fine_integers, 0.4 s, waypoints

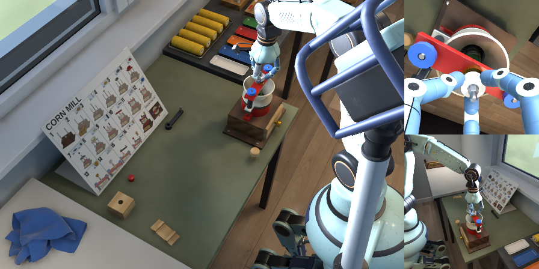R 356 -213 236, 1 -1 -100, 0 -100 1, 21, tips 0 -17 146, 17 9 146, -16 9 146. Base. Camera 20 762 1190, 31 -54 -78, -86 -50 0
35614,-21265,23633,31267,-9,99,2080,0,-1750,14581,1727,937,14599,-1574,883,14563,0,0,0

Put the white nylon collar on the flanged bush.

35615,-21265,22933,31265,-4,108,2556,0,-2090,14612,2046,1144,14613,-1914,1096,14584,5,-3,0
